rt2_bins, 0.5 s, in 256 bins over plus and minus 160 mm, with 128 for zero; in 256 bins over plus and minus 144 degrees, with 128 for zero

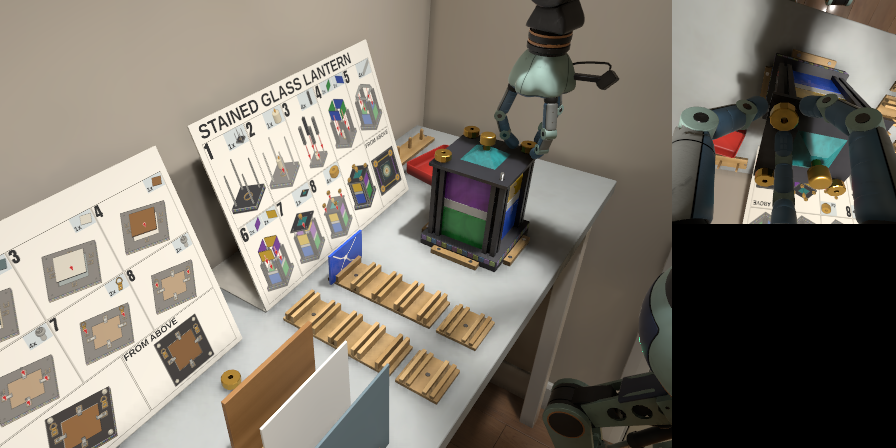R 273 -92 961, 0 0 -100, 43 90 0, 33, tips 0 -25 147, 21 12 147, -21 12 147. Base. Camera 158 774 1396, 39 -71 -58, -89 -46 -3

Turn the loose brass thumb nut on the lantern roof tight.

0 128 128 128 128 128 161 238 128 134 128 123 125 128 132 126 128 128 128 128
